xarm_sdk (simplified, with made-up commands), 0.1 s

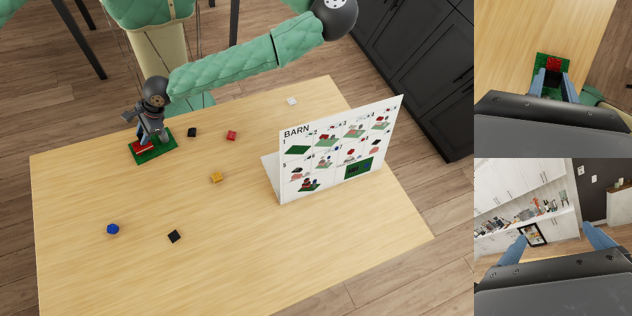R 689 -381 678, 99 15 -7, 14 -98 -14, 110. L 552 -204 87, 6 -50 -87, -99 -14 0, 31. Camera 1038 -111 857, -35 21 -91, 39 92 6
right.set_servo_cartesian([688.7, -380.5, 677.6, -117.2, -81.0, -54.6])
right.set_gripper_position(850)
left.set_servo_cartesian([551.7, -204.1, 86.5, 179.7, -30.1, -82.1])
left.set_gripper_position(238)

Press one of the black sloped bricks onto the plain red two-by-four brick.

right.set_servo_cartesian([688.8, -381.1, 677.2, -117.1, -81.0, -54.7])
left.set_servo_cartesian([552.4, -204.5, 85.2, 179.7, -30.1, -82.1])
left.set_gripper_position(151)
